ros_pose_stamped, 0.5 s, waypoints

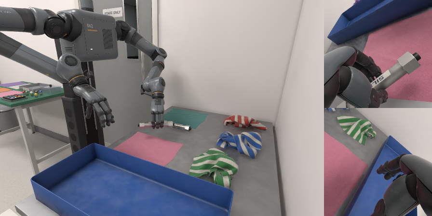R 398 -313 1000, 0 0 -100, 100 0 0, 96, tips 17 -13 122, 29 106 123, 6 107 125, -18 107 121. L 478 -22 875, 0 0 -100, -53 85 0, 17, tips 18 -33 122, 25 -66 124, 6 -67 124, -14 -67 121. Base. Camera 920 -754 1260, -45 83 -32, 88 48 0
right_pose: {position: {x: 0.3978, y: -0.3126, z: 1.0003}, orientation: {x: -0.707, y: -0.707, z: 0.000, w: 0.001}}
right_gripper: {position: 0.0960}
right_thumb: {thumb_x: 0.0168, thumb_y: -0.0127, thumb_z: 0.1219}
right_index: {index_x: 0.0291, index_y: 0.1060, index_z: 0.1235}
right_middle: {middle_x: 0.0056, middle_y: 0.1070, middle_z: 0.1246}
right_ring: {ring_x: -0.0180, ring_y: 0.1068, ring_z: 0.1211}
left_pose: {position: {x: 0.4783, y: -0.0219, z: 0.8755}, orientation: {x: 0.274, y: -0.962, z: 0.001, w: 0.003}}
left_gripper: {position: 0.0172}
left_thumb: {thumb_x: 0.0183, thumb_y: -0.0327, thumb_z: 0.1218}
left_index: {index_x: 0.0253, index_y: -0.0663, index_z: 0.1240}
left_middle: {middle_x: 0.0056, middle_y: -0.0665, middle_z: 0.1239}
left_ring: {ring_x: -0.0144, ring_y: -0.0671, ring_z: 0.1210}
base: {forward: 0.0000, left: 0.0000, turn_left: 0.000}

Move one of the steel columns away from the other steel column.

right_pose: {position: {x: 0.3974, y: -0.3121, z: 1.0006}, orientation: {x: -0.707, y: -0.707, z: 0.000, w: 0.000}}
left_pose: {position: {x: 0.4858, y: -0.1068, z: 0.8725}, orientation: {x: 0.544, y: -0.839, z: 0.001, w: 0.002}}
left_gripper: {position: 0.0024}
left_thumb: {thumb_x: 0.0222, thumb_y: -0.0599, thumb_z: 0.1097}
left_index: {index_x: 0.0235, index_y: -0.0484, index_z: 0.1177}
left_middle: {middle_x: 0.0056, middle_y: -0.0587, middle_z: 0.1210}
left_ring: {ring_x: -0.0147, ring_y: -0.0652, ring_z: 0.1198}
